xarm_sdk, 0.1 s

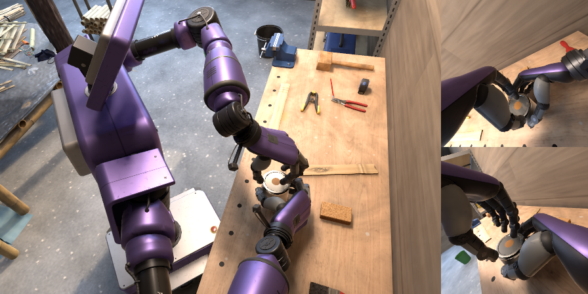R 494 -369 80, 12 86 -50, 99 -13 0, 96, tips 27 19 218, 37 139 220, 7 143 219, -22 142 212, -48 156 191. L 482 -377 153, -1 1 -100, -90 44 2, 76, tips 24 -29 217, 36 -110 216, 7 -152 220, -22 -122 213, -48 -126 191. Camera 98 -839 1086, 23 58 -78, 89 -46 -8
right.set_servo_cartesian([493.8, -369.0, 80.1, 179.7, -60.0, 82.5])
right.set_gripper_position(486)
right.move_thumb(26.8, 18.8, 217.9)
right.move_index(36.8, 138.9, 219.6)
right.move_middle(7.3, 143.2, 219.2)
right.move_ring(-21.9, 141.7, 212.5)
right.move_little(-48.3, 155.7, 191.3)
left.set_servo_cartesian([482.1, -377.0, 153.4, 179.1, 0.1, -116.2])
left.set_gripper_position(383)
left.move_thumb(23.6, -29.5, 217.4)
left.move_index(36.2, -110.5, 216.5)
left.move_middle(7.1, -152.2, 219.8)
left.move_ring(-21.6, -122.4, 212.8)
left.move_little(-47.9, -126.3, 190.6)

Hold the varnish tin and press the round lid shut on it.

right.set_servo_cartesian([493.7, -368.9, 80.9, 179.7, -60.0, 82.6])
right.set_gripper_position(411)
right.move_thumb(28.6, 49.0, 214.8)
right.move_index(36.1, 122.5, 218.2)
right.move_middle(8.0, 134.9, 218.0)
right.move_ring(-21.5, 137.7, 212.1)
right.move_little(-48.3, 156.3, 190.7)
left.set_servo_cartesian([483.8, -374.9, 157.5, 179.1, 0.1, -116.2])
left.set_gripper_position(385)
left.move_thumb(23.3, -29.5, 217.5)
left.move_index(36.2, -110.3, 216.4)
left.move_middle(7.1, -152.3, 219.8)
left.move_ring(-21.6, -121.9, 212.8)
left.move_little(-47.9, -126.5, 190.6)
